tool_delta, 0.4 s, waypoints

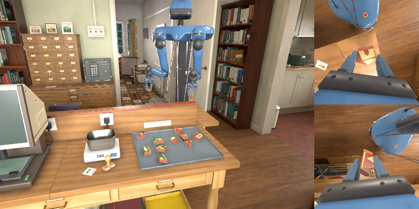R -90 545 2045, 0 100 0, 93 0 37, 41. L 349 545 1808, 0 100 0, 97 0 -24, 58. Base. Camera 642, 0 34 94, 100 0 0

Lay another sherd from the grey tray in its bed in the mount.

R499500500500500500490 L499500500500500500490 B541396550
